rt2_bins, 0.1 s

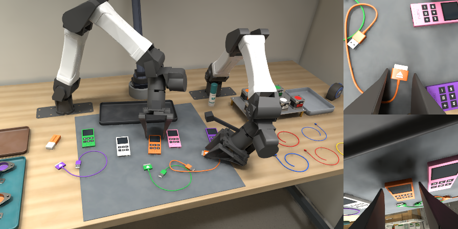R 299 -20 15, 55 -15 -82, 26 96 0, 56. L 414 124 14, -23 -46 -86, -88 48 -2, 40. Camera 1041 -236 642, -77 28 -57, 30 95 6

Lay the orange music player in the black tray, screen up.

0 128 128 128 128 128 128 79 128 128 128 128 128 128 133
